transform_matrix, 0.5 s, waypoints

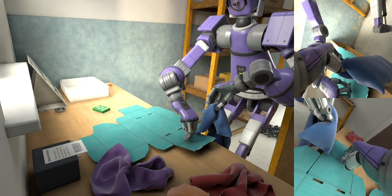R 533 102 778, 0 -1 -100, -6 100 -1, 0, tips 13 54 117, 21 48 121, 3 55 123, -13 64 122. L 410 119 866, 45 -21 -87, 37 93 -4, 0, tips 11 -34 125, 21 -47 125, 8 -49 126, -13 -47 122. Base. Camera 1036 560 1155, -53 -78 -33, -83 55 2
right matrix: -0.998 -0.057 -0.002 0.533 -0.057 0.998 -0.010 0.102 0.003 -0.009 -1.000 0.778; gripper: 0.000; thumb: 0.013 0.054 0.117; index: 0.021 0.048 0.121; middle: 0.003 0.055 0.123; ring: -0.013 0.064 0.122
left matrix: -0.813 0.365 0.453 0.410 0.299 0.930 -0.213 0.119 -0.499 -0.037 -0.866 0.866; gripper: 0.000; thumb: 0.011 -0.034 0.125; index: 0.021 -0.047 0.125; middle: 0.008 -0.049 0.126; ring: -0.013 -0.047 0.122
base: 0.000 0.000 0.000

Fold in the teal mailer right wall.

right matrix: -0.995 -0.099 -0.006 0.483 -0.099 0.995 -0.019 0.100 0.008 -0.019 -1.000 0.765; gripper: 0.031; thumb: 0.015 0.023 0.125; index: 0.021 0.070 0.125; middle: 0.004 0.071 0.125; ring: -0.013 0.072 0.122
left matrix: -0.812 0.341 0.473 0.412 0.303 0.940 -0.158 0.124 -0.498 0.015 -0.867 0.874; thumb: 0.019 -0.071 0.108; index: 0.019 -0.031 0.117; middle: 0.005 -0.038 0.120
